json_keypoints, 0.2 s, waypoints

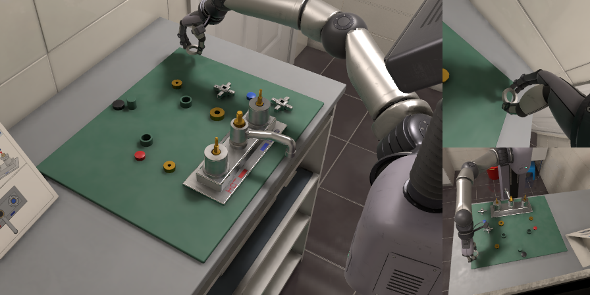R 625 -472 46, 0 0 -100, 94 -34 0, 30, tips 13 17 104, 20 59 105, 5 59 105, -9 35 49. Camera 148 544 815, 26 -66 -71, -93 -37 1
{"arm": {"points": [625.6, -472.8, 165.9, 601.9, -463.9, 46.0, 648.6, -481.0, 45.8], "thumb": [12.6, 16.7, 104.3], "index": [20.0, 58.7, 105.4], "middle": [5.3, 59.3, 105.2], "ring": [-8.6, 34.6, 49.0]}}

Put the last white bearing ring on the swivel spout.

{"arm": {"points": [625.6, -472.8, 167.9, 609.0, -466.4, 48.0, 641.5, -478.4, 47.8], "thumb": [13.6, 26.5, 102.3], "index": [19.7, 53.3, 104.3], "middle": [4.9, 53.8, 103.2], "ring": [-8.6, 35.6, 47.0]}}
